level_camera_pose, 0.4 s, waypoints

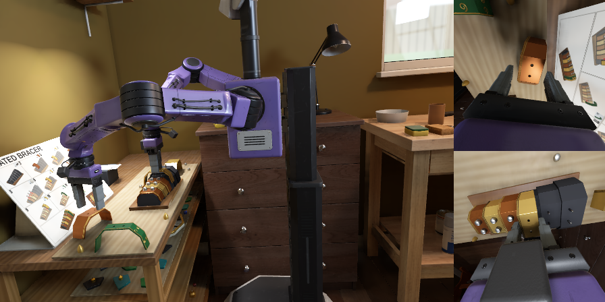R -301 329 1166, 0 100 0, 5 0 100, 39. L -450 351 894, 0 100 0, -94 0 35, 64. Base. Camera 444, -2 24 97, 100 8 0
R425582541500600500505500600039 L387588474500600500406500535064 B500500500

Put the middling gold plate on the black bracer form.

R425583541500600500505500600037
